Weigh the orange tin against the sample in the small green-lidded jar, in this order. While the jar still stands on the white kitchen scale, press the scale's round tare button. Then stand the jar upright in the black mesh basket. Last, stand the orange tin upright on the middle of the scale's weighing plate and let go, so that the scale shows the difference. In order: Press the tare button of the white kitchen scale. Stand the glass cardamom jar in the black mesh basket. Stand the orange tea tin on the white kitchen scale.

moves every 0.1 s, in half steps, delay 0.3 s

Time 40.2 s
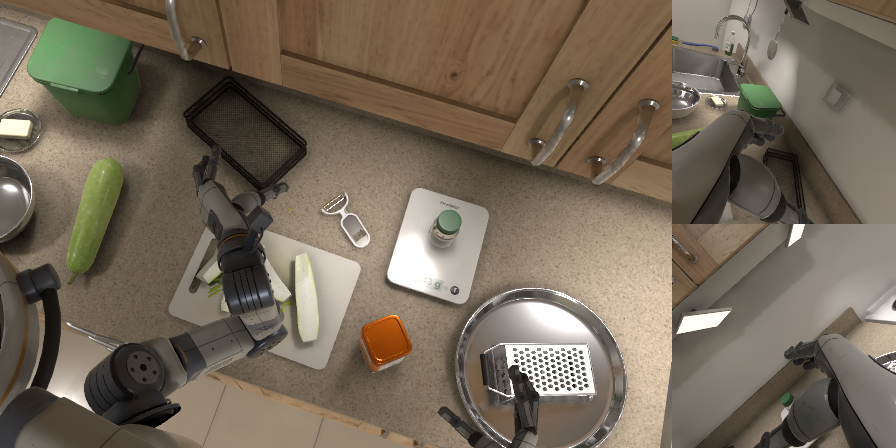C569 R563741276455514588588487546096t515488623i521606624m504606625r487607622l472604602e523780185 L476729358538547580589504455096t515512623i521394624m504394625r487393622l472396602e478776307

hold
Lt507496501i500497499m500499500
Lt537474501i501491496m500491499r500496499
Lt557443487i503475486m500478495r499487495l497496497
Lt548419466i505470479m500462483r497472485l494491493
Lt508414454i504473478m500466480r496470480l490484486
Lt485441465m501479484l491484485
Li501495495m501492492r498491492l495493493
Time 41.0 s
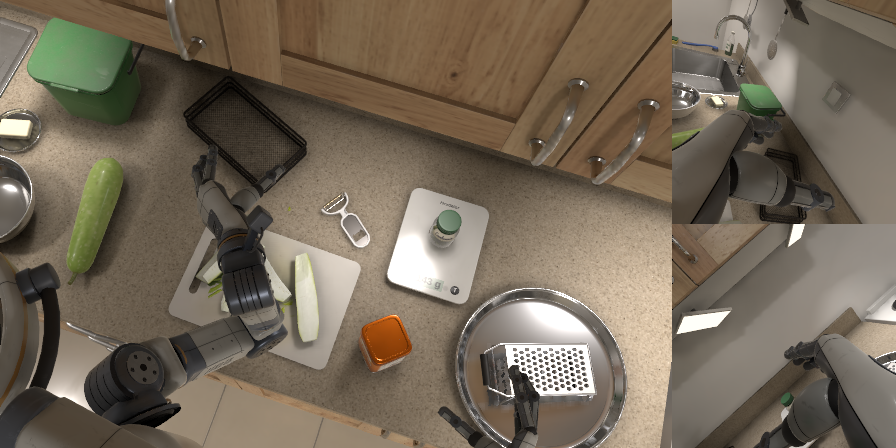C569 R563741276455514588588487546096t515488623i521606624m504606625r487607622l472604602e523780185 L476729358538547580589504455088t554486623i522384620m504382624r487387620l471395602e478776307

Lt488492497i499501501m500499499l498498497
Lt495506506i493525519m499521514r500510509l499502501
Lt493521512i490558527m499574519r502553522l502524513
Lt484535511i494578518m501600484r506592498l510562506
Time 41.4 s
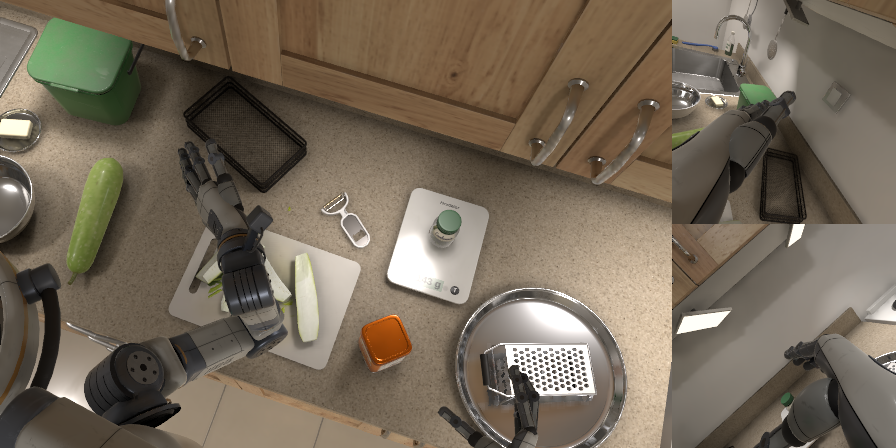C569 R563741276455514588588487546096t515488623i521606624m504606625r487607622l472604602e523780185 L476729358538547580589504455032t563401576i526360601m505348603r483357600l462380589e478776307

Lt472542500i498560505m503576455r507584457l515573475
Lt473535493m502531456r504544450l512549458
Lt482522495i500508498l507515468
Lt491510498i500502500m500501494l503501488
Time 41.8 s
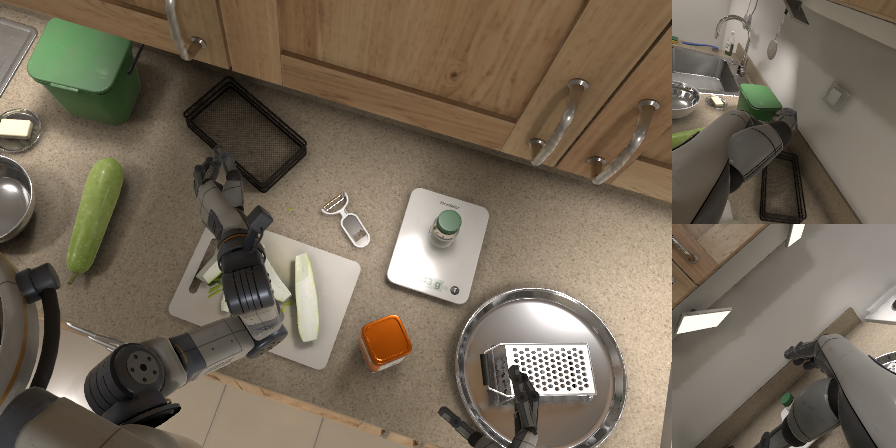C569 R563741276455514588588487546096t515488623i521606624m504606625r487607622l472604602e523780185 L476729358538547579589503455000t550419588i516417629m504425619r486416620l466414606e478776307

Lt496504498i500502500r500500495l501500495
L508506498498502502500i501505498l500499496e503504487
L520516496497506505500t499501498e509512465
L539530490496512509500e503520454
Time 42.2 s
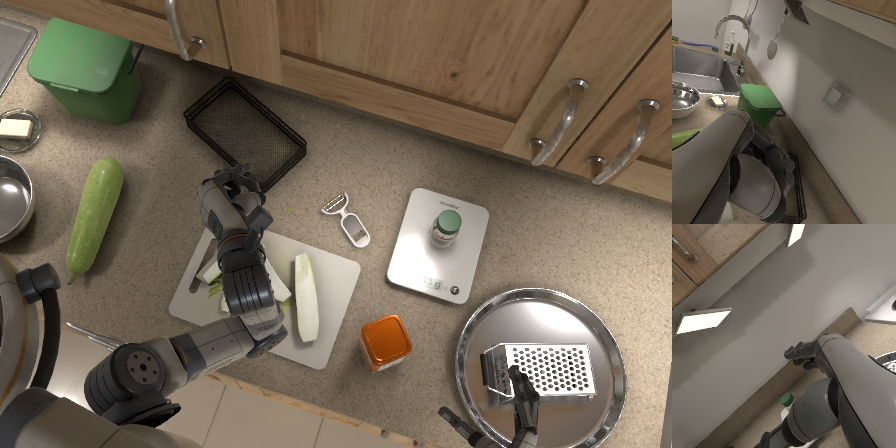C569 R563741276455514588588487546096t515488623i521606624m504606625r487607622l472604602e523780185 L476729358538547580589504455000t523454583i516447626m506456575r490460570l478462564e478776307

L556542484495518513500
L570550482493524516500e477530470
L578558482489526517500e474526475
L580560481489526517500e474522483
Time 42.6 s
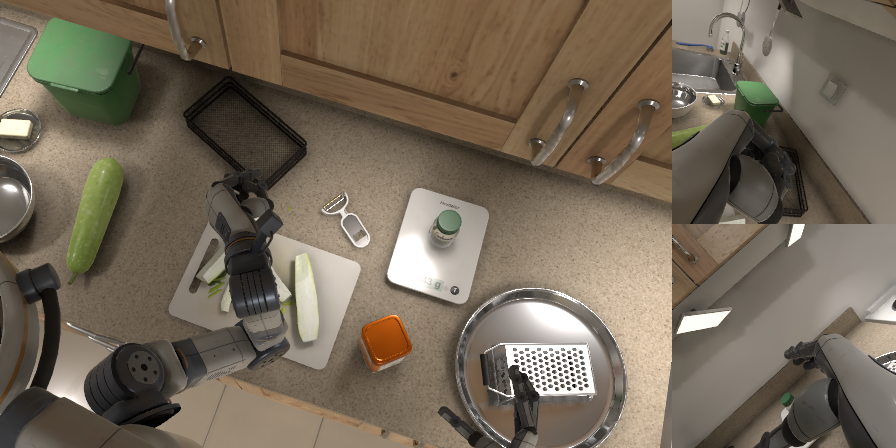C569 R563741276455514588588487547096t515488623i521606624m504606625r487607622l472604602e523780185 L481733357540551577587506451000t521455580i517452624m506456574r490460566l477461560e479778301

L578558480491526516500e477516488
L576558480490526518500e482512493
L580558481490528518500e489508494
L580558481491526518500e493506495
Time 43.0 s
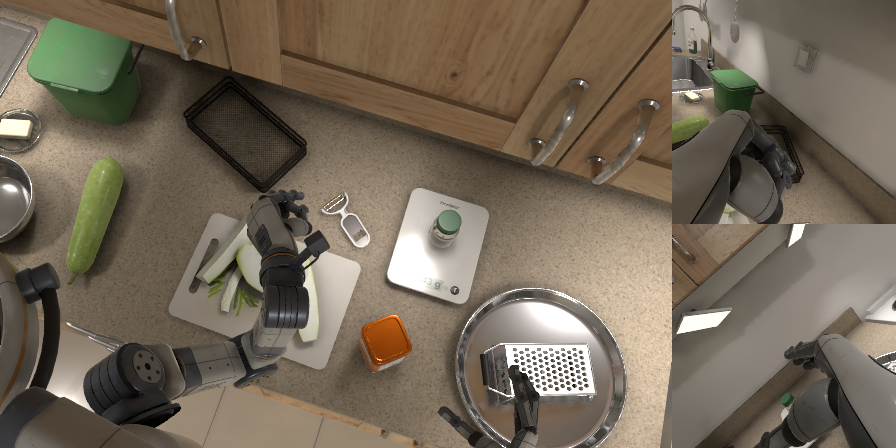C569 R563741276455514588588487547096t515488623i521606624m504606625r487607622l472604602e523780185 L498746352546561565575512435000t521456580i517452624m506456574r490460566l478461560e474784295

L580558480490526518500e500502492
L580556481489526517500e504498499
L580558481489526517500e507496503
L580558481491526516500e510494508
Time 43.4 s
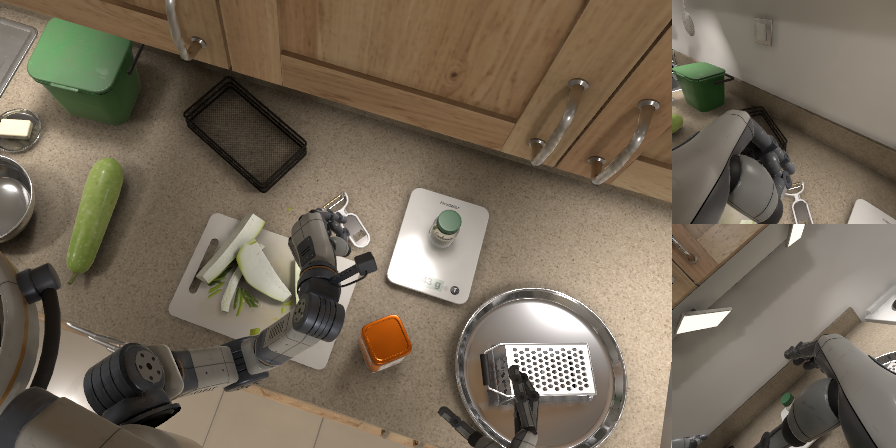C569 R563741276455514588588487546096t515488623i521606624m504606625r487607622l472604602e522780185 L515759348548572551559517421000t521456580i517452624m506456574r490460566l478461560e471787293

L580556481491528516500e515490505
L582556481491528518500e519484504
L582556481491526516500e524480507
L582556481491526516500e528476515
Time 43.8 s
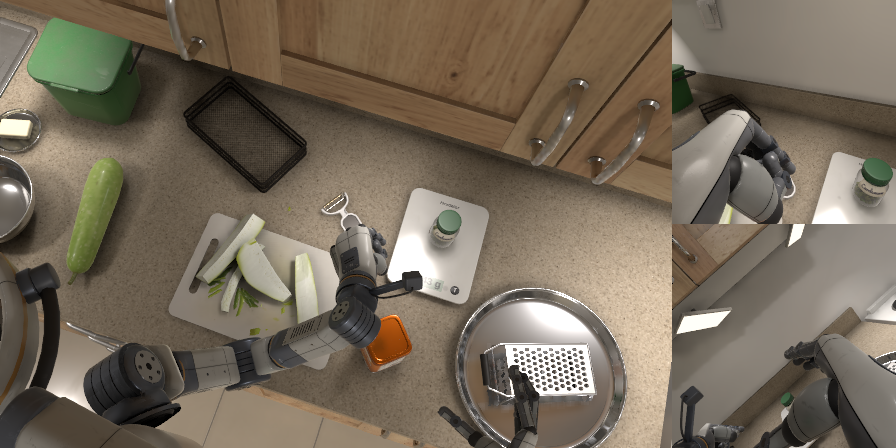C569 R563741276455514588588487546096t515488623i521606624m504606625r487607622l472604602e523780185 L533773343546582535540517410000t521456580i517452624m506456574r490460566l478461560e472786293

L582556481489528517500e534470515
L576552482491526516500e535468513
L568548484493522514500e535466511
L551534488494516509500e528470508
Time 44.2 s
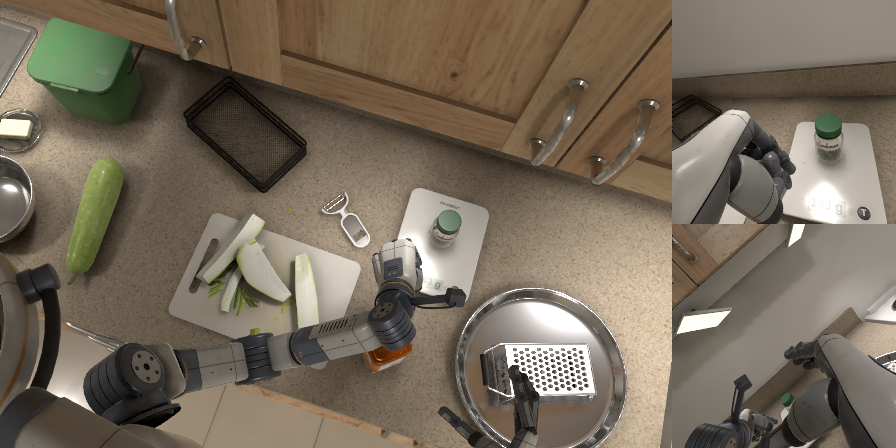C569 R563741276455514588588487546096t515488623i521606624m504606625r487607622l472604602e522780185 L551787339539590521519514403000t521456580i517452624m506456574r490460566l478461560e478781295

L533518491497510505500e518478509
L518508496498506502500
hold
hold
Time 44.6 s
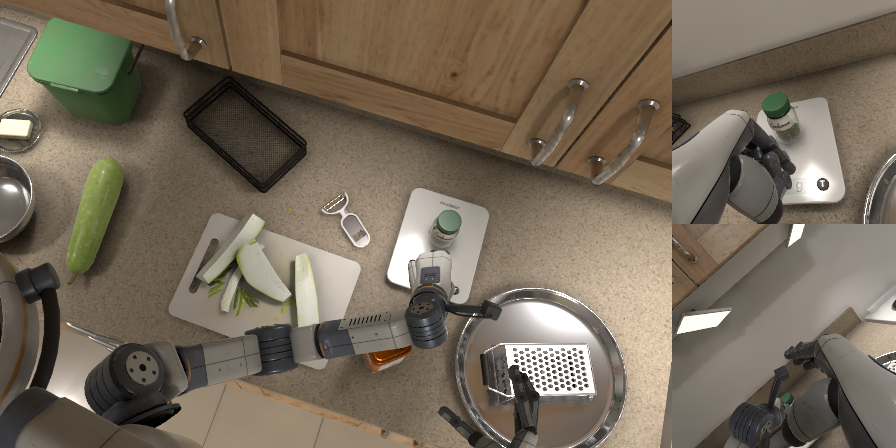C569 R563741276455514588588487546096t515488623i521606624m504606625r487607622l472604602e523780185 L565798335531595509502509400000t521456580i517452624m506456574r490460566l478461560e485774298

hold
hold
L507514503
L513532503e505494503
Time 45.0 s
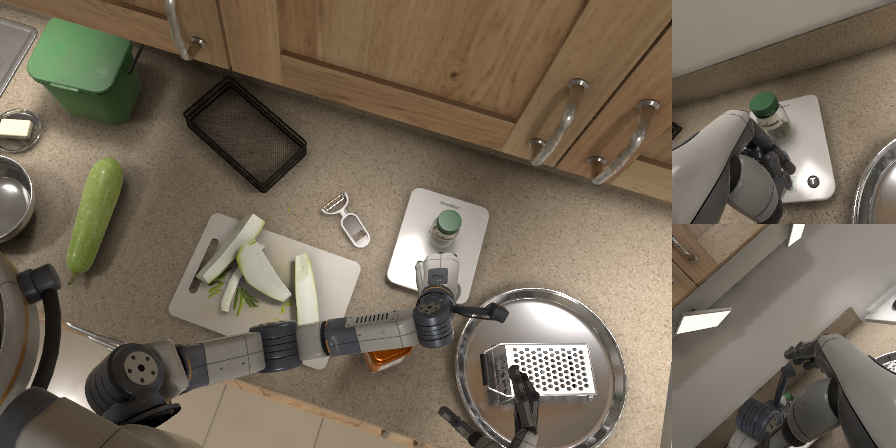C569 R563741276455514588588487547096t515488623i521606624m504606625r487607622l472604602e523780185 L567799334530595507499508400000t521456580i517452624m506456574r490460566l478461560e486773298

L519550502e505490505
L519558502e509488502
L511550502e504492501
L504536501e500498502
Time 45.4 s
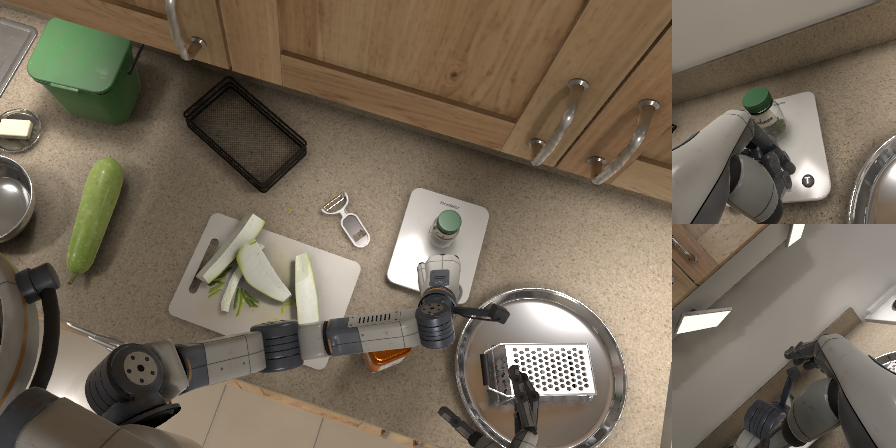C569 R563741276455514588588487546096t515488623i521606624m504606625r487607622l472604602e523780185 L569804335530595507499508400000t521456580i517452624m506456574r490460566l478461560e487772298

L500526500e498502500
L498520500i499495502e498502498
L498518498i500500501
L498516498i499496502
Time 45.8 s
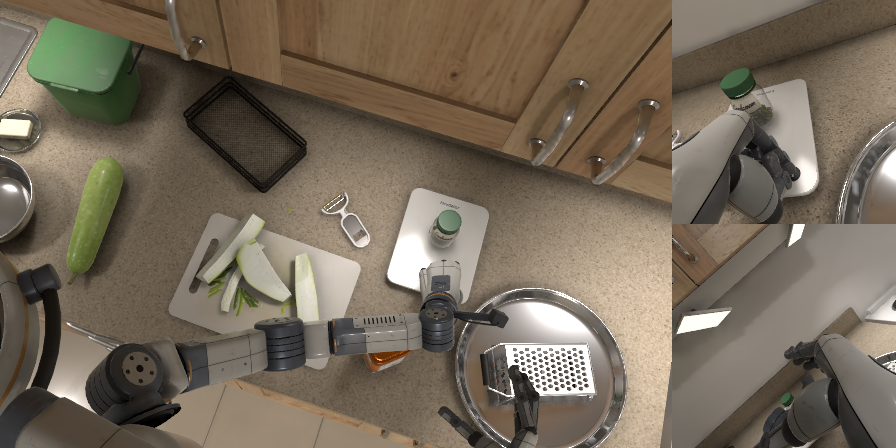C569 R563741276455514588588487547096t515488623i521606624m504606625r487607622l472604602e523780185 L571813335530595508499508400000t521456580i518452624m506456574r490460566l478461560e488770299

L498502498i499499501
L498484498498500500500
L487454499499494494500e487516497
L475432497501488485500e478526494
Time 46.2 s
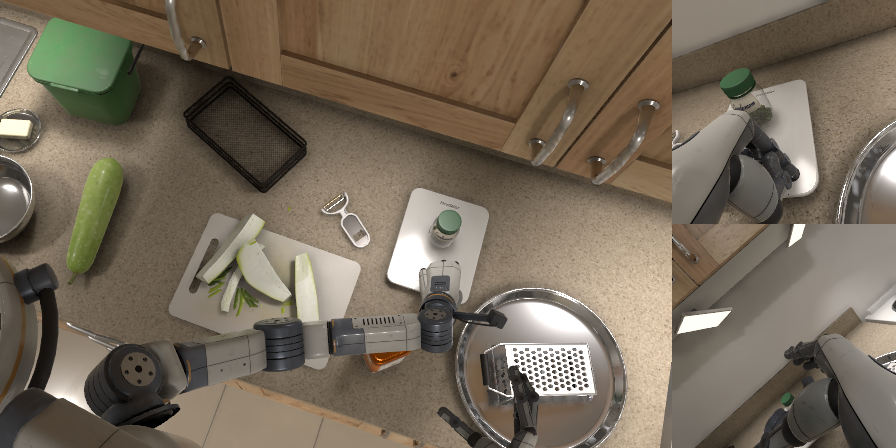C569 R562741276455514588588487546096t515488623i521606624m504606625r487607622l472604602e522780185 L571813335531595508499508400000t521456580i517453624m506456574r490460566l478461560e488770299

L467430507502482479500e471530500
L462442522501478475500e471526508
L462450545499476474500
L465456560501476473500
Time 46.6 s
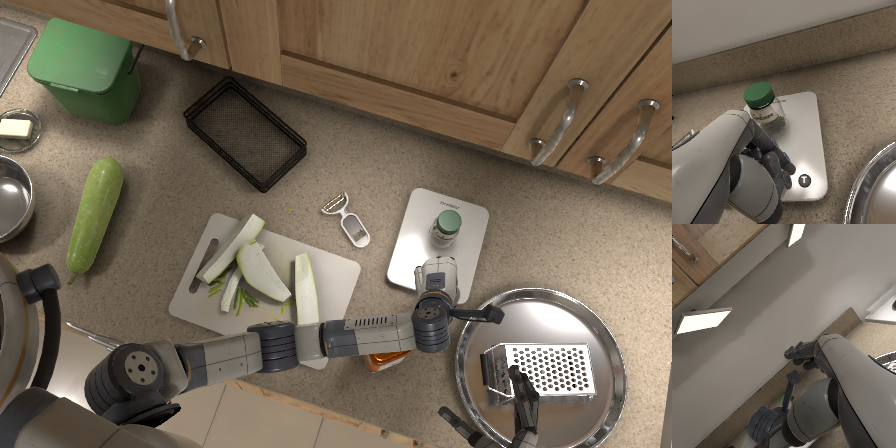C569 R563741276455514588587487547096t515488623i521606624m504606625r487607622l472604602e523780185 L568802335537592510506508401000t521456580i517452624m506456574r490460566l478461560e485773298

L465460568501476473500
L469464566501478473500
L471468559501480475500
L476474550500484482500
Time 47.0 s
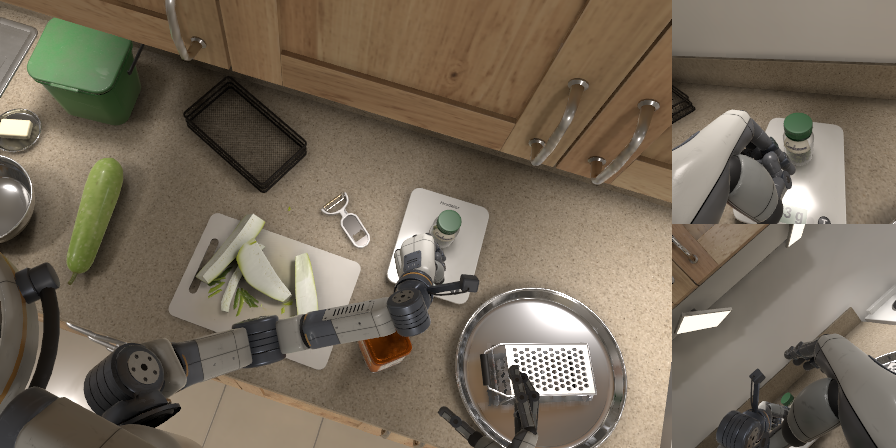C569 R563741276455514588588487547096t515488623i521606624m504606625r487607622l472604602e522780185 L560791345552583518525506403000t521456580i517452624m506456574r490460566l478461560e479778301

L484482532501490487500
L491488518500494492500
L497496507
L500498502
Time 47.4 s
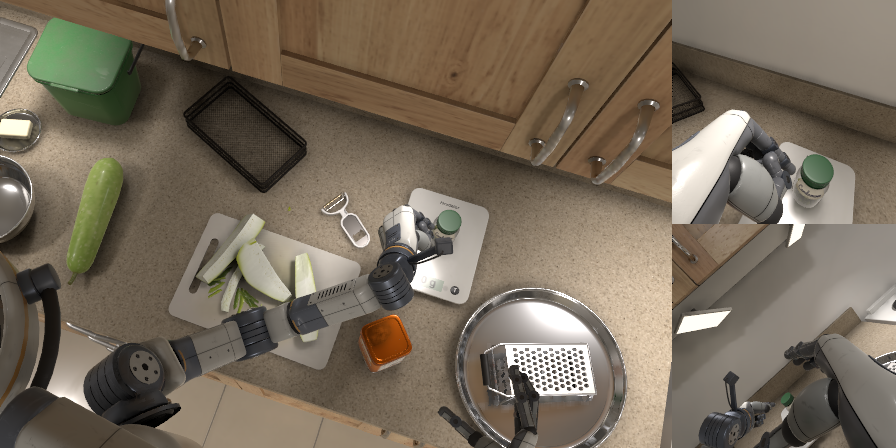C569 R563741276455514588588487547096t515488623i521606624m504606625r487607622l472604602e522780185 L555784358563573526538501408000t521456580i517452624m506456574r490460566l478461560e475779305

hold
L500500500
hold
Lt500500508i499492502m500500504r500500501
Lt498507527i499475504m499497520r500502513l501502505
Lt496530542i501456503m498477542r498490539l501500526
Lt495553532i504457498m498446543r496453552l497475546
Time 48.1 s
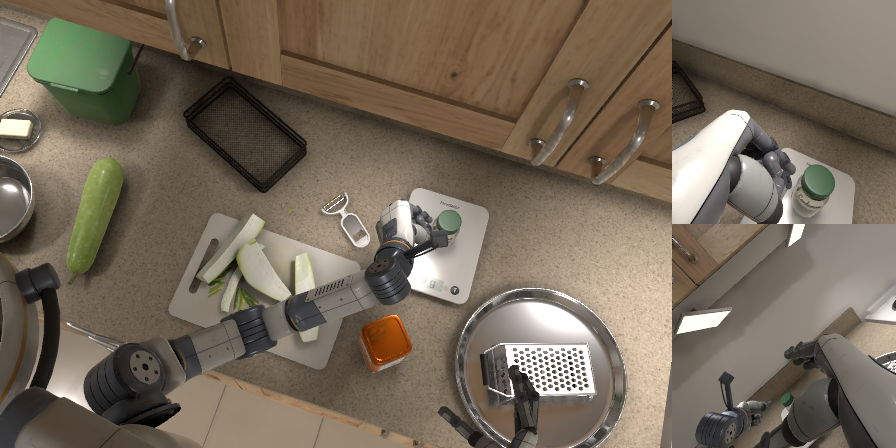C569 R563741276455514588588487547096t515488623i521606624m504606625r487607622l472604602e522780185 L554783359564572527540500408000t521456580i517452624m506456574r490460566l478461560e474779306

Lt496547514i503475497m499449527r496436538l492441537
Lt498525501i503484496m500467507r500454514l493441514
Lt499510498i502489497m500484500r501480500l498463495
Lr501489498l501485494
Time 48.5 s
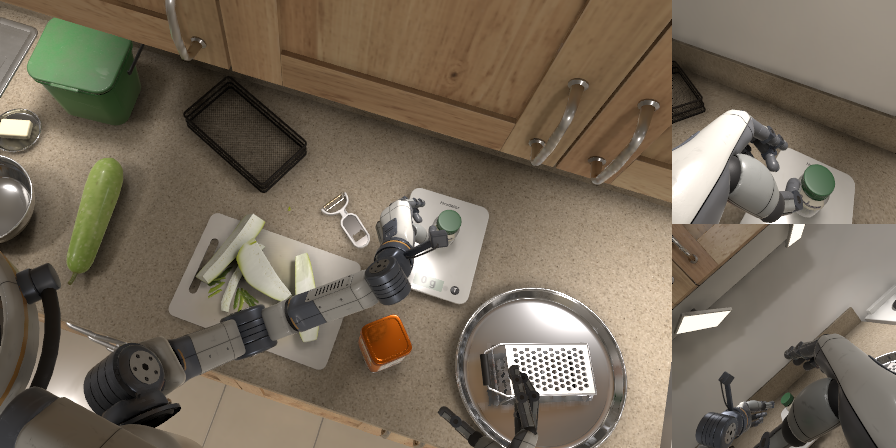C569 R563741276455514588588487547096t515488623i521606624m504606625r487607622l472604602e522780185 L554783359564572527540500408048t517484623i518410628m504432618r488447609l477459591e474779306

hold
L502502500t500495501i500505501m500506500r500504499l501501501
L511514504t500489501i500512501m500512500r500511500l500508504
L522528508t500485501i500514501m500511500r500511500l500508504
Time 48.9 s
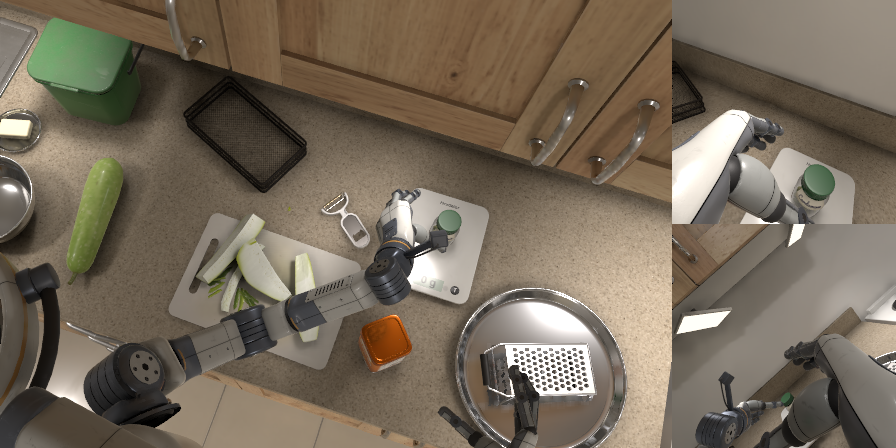C569 R563741276455514588588487547096t515488623i521606624m504606625r487607622l472604602e522780185 L554783359564572527540500408096t515511623i521395624m504395626r487398623l471398604e474779306

L537546513t500495501i500502500m500499500r500505500
L544556515t500487501i500505501m500503500r500506500l501505502
L540550514t500497500i500503500m500505500r500504500l500501500
L531538510t500500499i500502500m500504500l500503501
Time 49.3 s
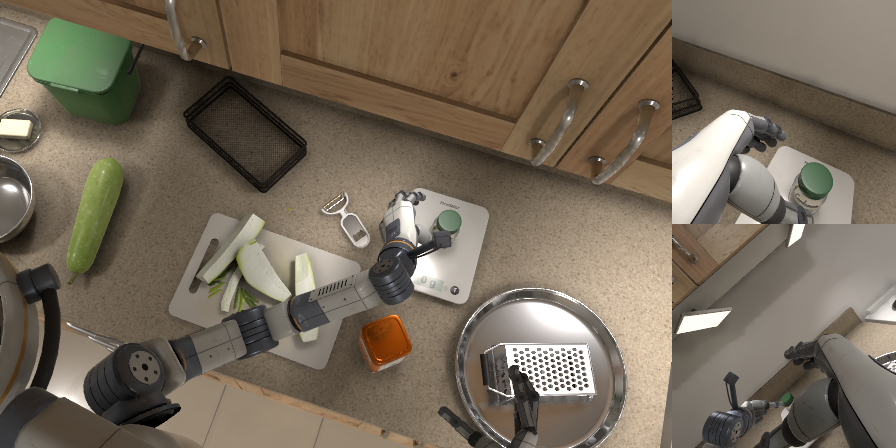C569 R563741276455514588588487547096t515488623i521606624m504606625r487607622l472604602e522780185 L556786360564572527540500408080t515501624i521407626m504405625r488405622l472403606e475779305

L522526508t500503499i500501499m500503500
L514518507t501487500i500506500m500504500
L507512503t500499500i500501500m500502500
Lt500503500i500499500
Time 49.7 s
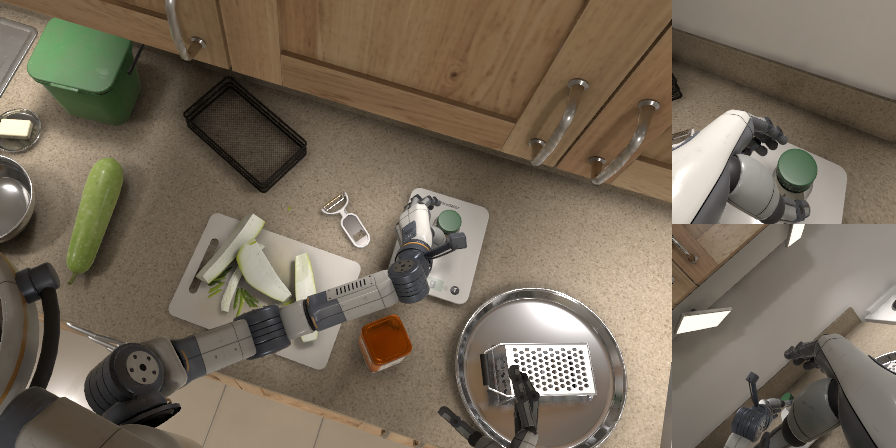C569 R563741276455514588588487546096t515488623i521606624m504606625r487607622l472604602e522780185 L565797363564572527540500408071t515495625i521410626m504409626r488410622l472407607e481775305

L500500500
hold
hold
hold
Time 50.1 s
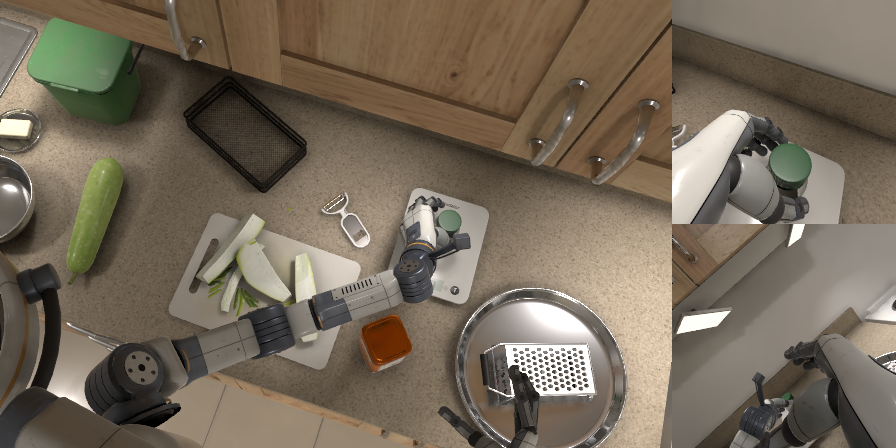C569 R563741276455514588588487547096t515488623i521606624m504606625r487607622l472604602e522780185 L567800364564572527540500408066t515493625i521412626m504411626r488410622l472409608e482773305

L500500500t500497500i500504500m500505500r500504500l500508501
hold
Li500504500m500505500r500504500l500507500
Lt500497500i500504500m500505500r500505500l500505500
Li500504500m500505500r500505500l500505500
Lt500497500i500504500m500505500r500505500l500506500
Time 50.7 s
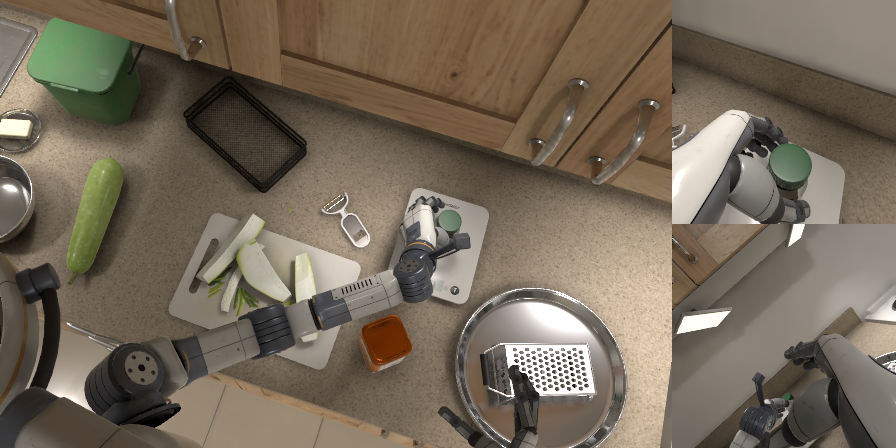C569 R563741276455514588588487547096t515488623i521606624m504606625r487607622l472604602e522780185 L567800364564572527540500408064t515493625i521414626m504415626r488413622l472415609e482773305

Lt500497500i500505500m500505500r500505500l500505500
Lt500496500i500505500m500506500r500505500l500506500
Lt500496500i500505500m500506500r500505500l500506500
Lt500496500i500506500m500500499r500505500l500505500
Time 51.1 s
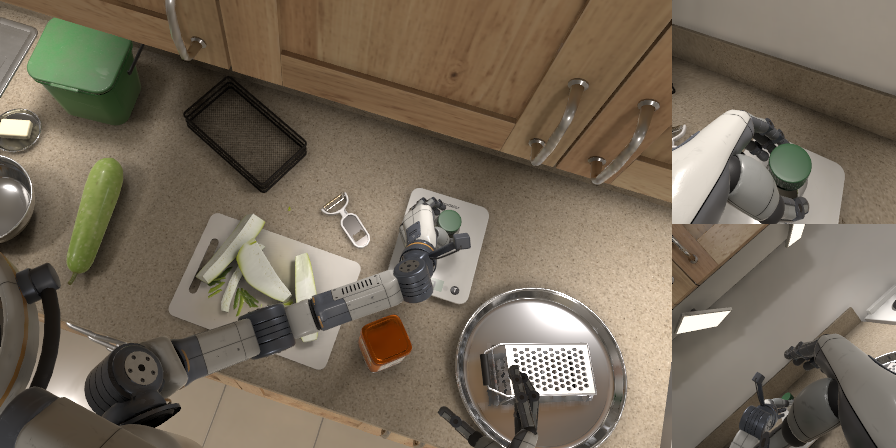C569 R563741276455514588588487547096t515488623i521606624m504606625r487607622l472604602e522780185 L567800364564572527540500408056t515490625i521419626m504421626r488419622l472422609e482773305

Lt500500499i500506500r500505500l500505500
Li500506500r500506500l500505500
Lt500501500i500506500r500506500l500505500
Lt500498500i500502499r500503500l500499500
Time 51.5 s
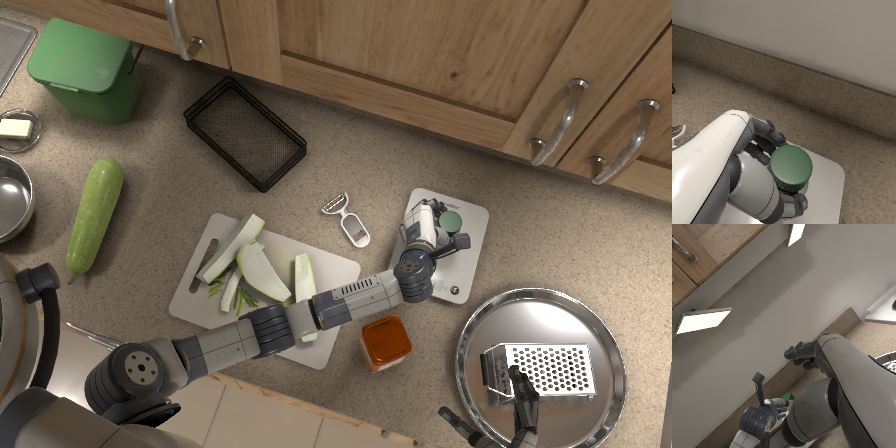C569 R563741276455514588588487547096t515488623i521606624m504606625r487607622l472604602e522780185 L567800364564572527540500408047t515487625i521425626m504425626r488425622l472430609e482773305

Lt500489500i500504499m500502500l501496500
Lt501481498i500507498m500504500
Lt501477496i500510497m500505499r500504499
Lt500480496i500511497l500499500
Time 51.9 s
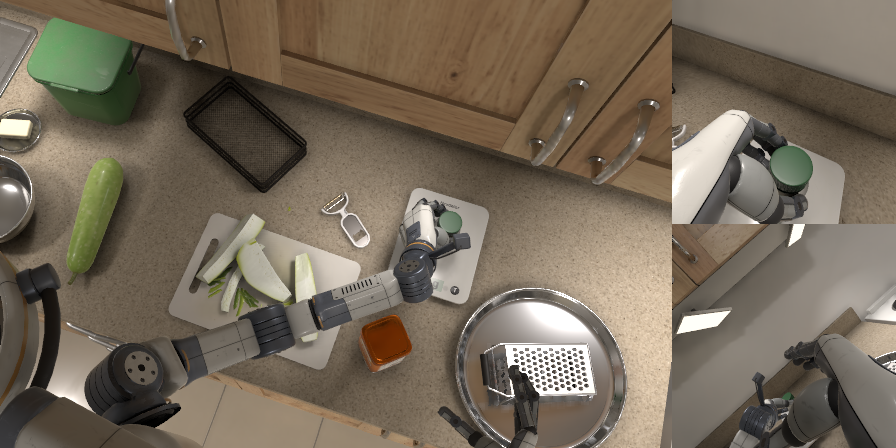C569 R563741276455514588588487547096t515488623i521606624m504606625r487607622l472604602e522780185 L567800364564572527540500408046t515488624i521431626m504424625r488431622l472434609e482773305

L500492500t500479496i499513497m500507499l500502500
L500476502502498500500r500505499
L496454503502496500500e504492509
L489434506500490500500e507486513
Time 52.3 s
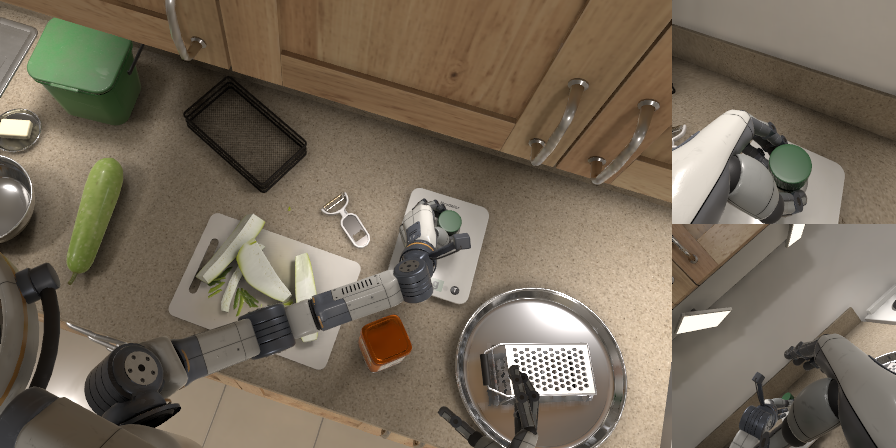C569 R563741276455514588588487547096t515488623i521606624m504606625r487607622l472604602e522780185 L567800364564572527540500408041t516484624i521431625m504425625r487431622l473430609e482773305

L471430518500484500500
L445446532500480500500
L425468544500480500500
L414488550500480500500
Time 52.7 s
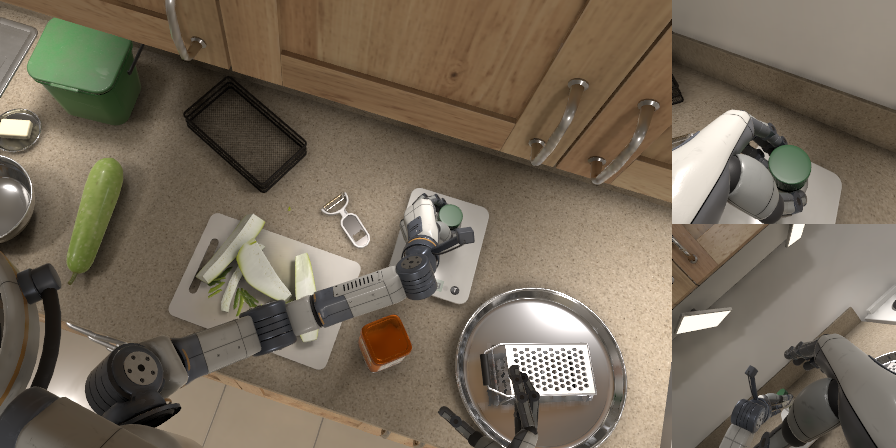C569 R563741276455514588588487547096t515488623i521606624m504606625r487607622l472604602e523780185 L566791365563572530543500410041t516484624i521432625m504426625r487432622l473432609e483771306

L410500551500480500500
L409502553500480500500
L409502553500480500500e463520508
L412502551500482500500t499478495r501505499e473520497
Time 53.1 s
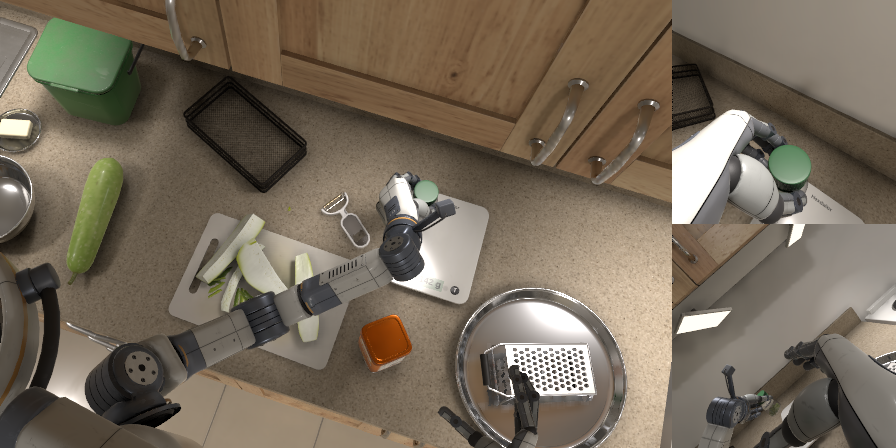C569 R563741276455514588588487547096t515488623i521606624m504606625r487607622l472604602e523780185 L551783374558572539556500417041t516484624i521432625m504426625r487432622l473433609e478774310

L412502551500482500500e475518499
L411502553500480502500
L409502553500480502500
L410502551500480500500
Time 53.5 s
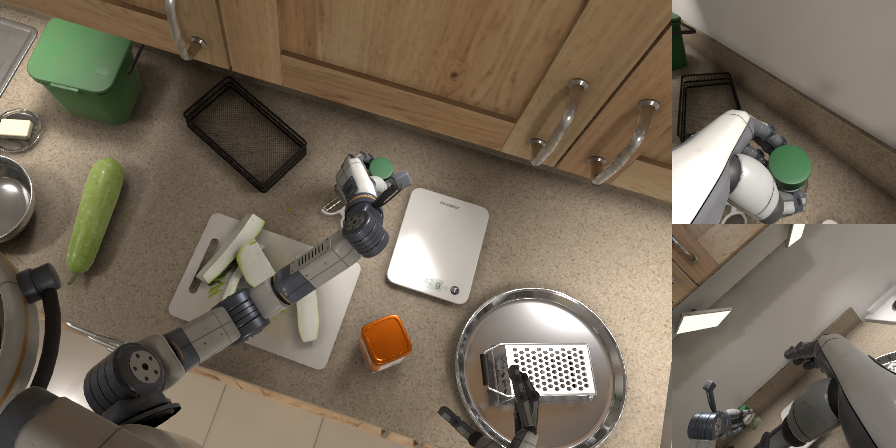C569 R563741276455514588588487547096t515488623i521606624m504606625r487607622l472604602e522780185 L530783385552572547568499426041t516484624i521432625m504426625r487432622l473433609e470779312

L412502551500480500500
L412500551502480500500
L411500553502480500500e482500512
L411502553500480502500e486496511
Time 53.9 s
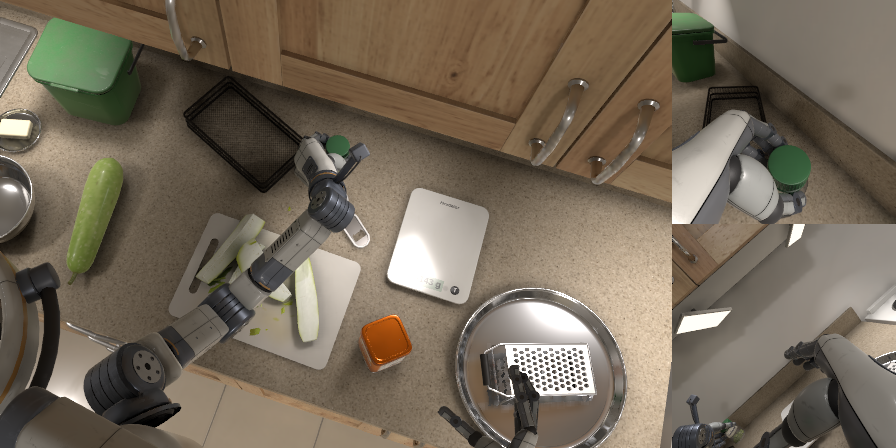C569 R563741276455514588588487547096t515488623i521606624m504606625r487607622l472604602e523780185 L510784397544572554578500437041t515484624i521432625m504426625r487432622l473433609e463781314

L410502551500480502500
L410500551500480500500
L416502550500482500500
L427500544500484500500
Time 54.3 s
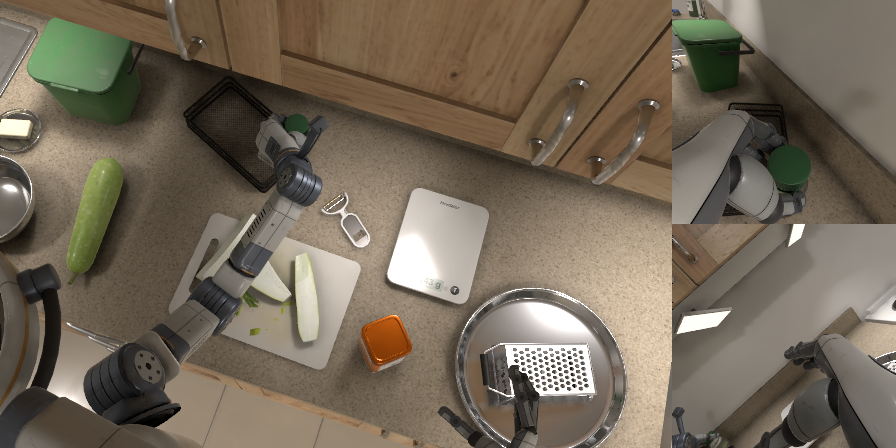C569 R563741276455514588588487547096t515488623i521606624m504606625r487607622l472604602e523780185 L490784409536572560586500449041t515484624i521432625m504426625r487432622l473433609e458781318

L441500533500486500500e495490515
L463500520500492500500e505494505
L482500510500496502500e506496501
hold
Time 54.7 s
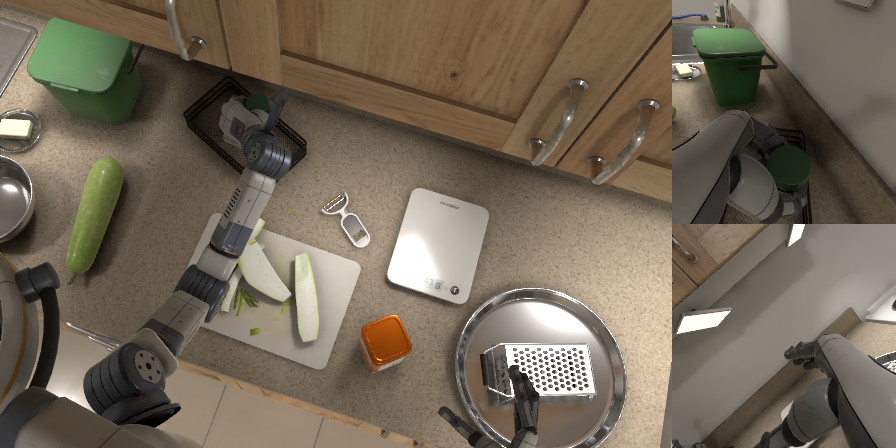C569 R563741276455514588588487546096t515488623i521606624m504606625r487607622l472604602e522780185 L471784420527572564592500461041t515484624i521432625m504426625r487432622l473433609e453778323

hold
hold
L500498500
L500502500
